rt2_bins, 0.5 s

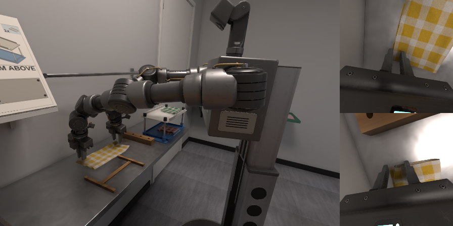R 613 -160 32, 8 -31 -95, -94 29 -18, 37. L 702 50 26, 12 -18 -97, -94 29 -18, 17. Base. Camera 216 726 487, 10 -96 -28, -99 -12 7

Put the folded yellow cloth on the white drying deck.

0 133 125 130 131 124 130 162 129 128 130 127 126 128 209 128 128 128
